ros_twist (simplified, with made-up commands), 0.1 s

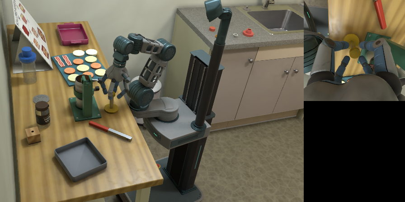R 404 -1 1167, 17 1 -99, 74 -66 12, 48, tips 0 -34 157, 33 0 157, 0 33 158, -34 0 157. Base. Camera 1007 1230 2173, -45 -66 -60, -86 49 11

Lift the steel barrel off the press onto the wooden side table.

twist: {linear: {x: -0.012, y: -0.008, z: 0.100}, angular: {x: 0.00, y: 0.00, z: 0.00}}
gripper: {position: 0.056}
thumb: {thumb_x: 0.000, thumb_y: -0.061, thumb_z: 0.000}
index: {index_x: 0.072, index_y: 0.000, index_z: 0.000}
middle: {middle_x: 0.000, middle_y: 0.072, middle_z: 0.000}
ring: {ring_x: -0.061, ring_y: 0.000, ring_z: 0.001}
cmd_vel: {linear: {x: 0.000, y: 0.000}, angular: {z: 0.00}}
